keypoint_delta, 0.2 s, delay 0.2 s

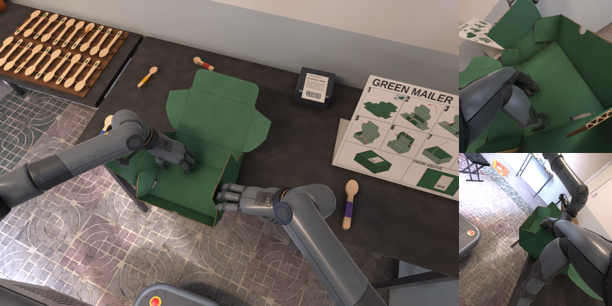R 55 772 234, -7 99 10, -95 -10 29, 96, tips 17 -37 106, 32 130 107, 6 131 108, -21 131 104. L -164 860 407, 1 100 2, -99 1 16, 50, tips 17 -14 124, 27 -80 125, 6 -80 124, -16 -80 121. Base. Camera 1659, 0 88 47, 100 0 0

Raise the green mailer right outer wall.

R547505495503500500502501500t500500500m500501500r500500500 L498508500503500499495500500t500499500i500499500m500500500r500500500 B500500500
